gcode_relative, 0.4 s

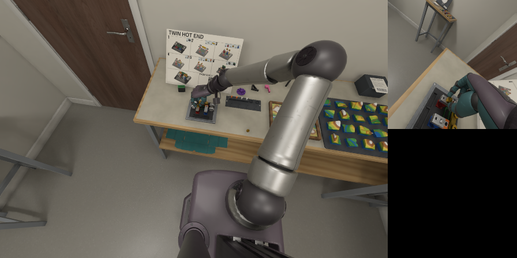R 522 214 86, 0 3 -100, 6 100 3, 2, tips 9 35 124, 20 58 125, 6 45 74, -9 40 66, -21 40 59. Base. Camera 7 163 791, 46 7 -88, 14 -99 0

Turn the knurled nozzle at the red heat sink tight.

G91 G1 X0.0 Y0.0 Z0.0 A0.0 B0.0 C0.0 S0.0
M100 (thumb) 1.9 -4.5 0.8
M100 (index) -2.7 4.7 1.0
